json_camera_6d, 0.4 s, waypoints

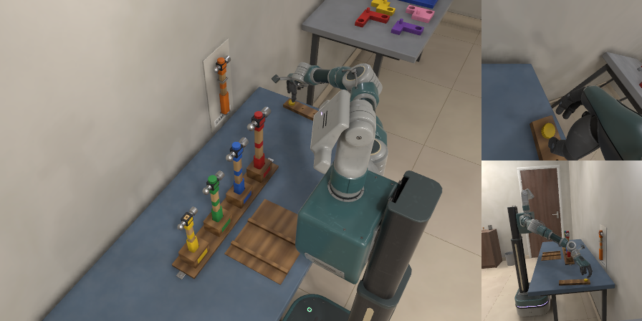R 215 -275 1900, 3 63 77, -8 -77 63, 39, tips 14 20 124, 24 74 125, 6 74 126, -10 40 66, -22 39 59. Base. Camera 1304, -4 -67 -74
{"arm": {"position": [0.215, -0.275, 1.900], "rotation": [-0.996, 0.085, -0.029, -0.084, -0.771, 0.632], "gripper": 0.039, "thumb": [0.014, 0.020, 0.124], "index": [0.024, 0.074, 0.125], "middle": [0.006, 0.074, 0.126], "ring": [-0.010, 0.040, 0.066], "little": [-0.022, 0.039, 0.059]}, "base": [0.000, 0.000, 0.000]}

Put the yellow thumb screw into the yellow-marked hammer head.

{"arm": {"position": [0.216, -0.271, 1.903], "rotation": [-0.996, 0.085, -0.028, -0.083, -0.771, 0.632], "gripper": 0.039, "thumb": [0.014, 0.019, 0.124], "index": [0.024, 0.074, 0.125], "middle": [0.006, 0.074, 0.126], "ring": [-0.010, 0.040, 0.066], "little": [-0.021, 0.039, 0.059]}, "base": [0.000, 0.000, 0.000]}
